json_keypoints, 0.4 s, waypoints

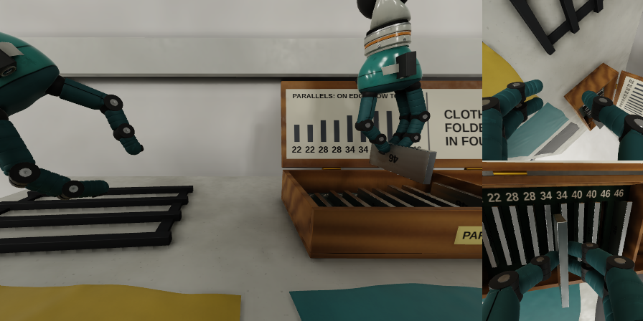R 537 -254 140, -3 -17 -99, 1 -99 17, 3, tips 0 -10 145, 12 10 146, -12 10 146. L 418 147 133, 34 -58 -74, 73 -34 59, 44, tips 0 31 146, 12 -30 146, -12 -30 147. Base. Head 0 12. Camera 198 0 183, 98 0 -21, 0 -100 0
{"right": {"points": [540.3, -234.3, 258.0, 536.5, -242.8, 137.8, 536.9, -266.0, 141.7], "thumb": [0.0, -10.4, 144.9], "index": [11.5, 10.2, 146.0], "middle": [-11.5, 10.2, 146.1]}, "left": {"points": [377.9, 216.6, 222.2, 441.7, 136.3, 152.1, 394.6, 157.9, 114.0], "thumb": [0.0, 31.1, 145.6], "index": [11.5, -30.4, 146.4], "middle": [-11.5, -30.3, 146.6]}, "base": [0.0, 0.0, 0.000], "head": [-0.001, 0.211]}

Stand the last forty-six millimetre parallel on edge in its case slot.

{"right": {"points": [537.1, -292.3, 257.7, 536.6, -304.6, 137.9, 536.8, -324.2, 141.6], "thumb": [0.0, 19.6, 126.9], "index": [11.5, -14.5, 132.3], "middle": [-11.5, -14.8, 132.1]}, "left": {"points": [368.0, 213.8, 237.8, 428.5, 159.2, 145.0, 377.9, 175.0, 121.0], "thumb": [0.0, 28.9, 145.6], "index": [11.5, -29.6, 146.2], "middle": [-11.5, -29.7, 146.6]}, "base": [0.0, -0.5, 0.000], "head": [0.002, 0.212]}
